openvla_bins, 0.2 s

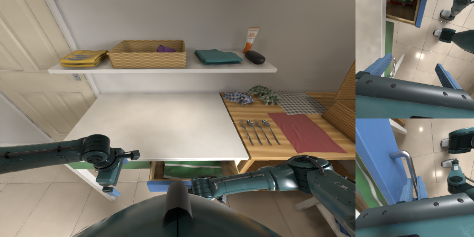R 80 356 577, 0 60 80, 1 80 -60, 12. L -219 225 490, 0 69 72, 2 72 -69, 110. Base. Head 0 43. Camera 1403, 0 -73 -68

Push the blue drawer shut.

128 120 137 136 129 127 21 128 128 128 128 128 128 255 128 128 128 128 128
